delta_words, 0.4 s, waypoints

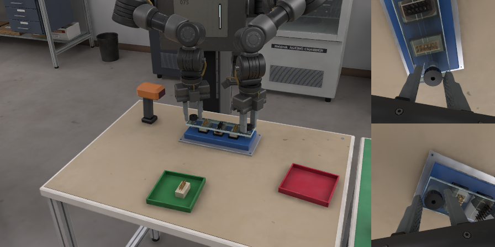R -6 672 1176, 0 100 0, 98 0 19, 36. L 171 673 1097, 0 100 0, 76 0 65, 36. Camera 744, -2 51 86, 100 5 0

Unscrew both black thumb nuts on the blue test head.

R right 0 close 36 L right 0 tipaway 0 close 36
